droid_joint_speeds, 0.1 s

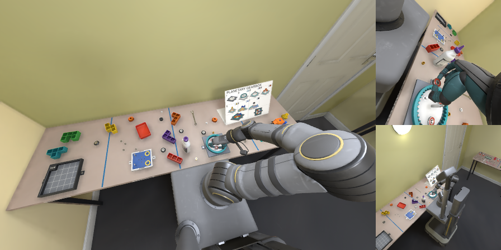R joints 127 25 81 146 14 44 -122, 250 -69 92, 1 0 -100, 39 92 0, 9, tips 15 24 90, 15 53 92, 6 38 53. Torso joints 473. Base. Camera 9 142 716, 55 -13 -82, -23 -97 0

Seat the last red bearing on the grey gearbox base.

[-1.12, 0.56, -0.86, -0.52, -0.63, 0.07, 0.04, 1.00, 0.000, 0.000, 0.000, 0.000, 0.000, 0.000, 0.000, 0.000, 0.000, 0.000, 0.000, 0.000, 0.00]
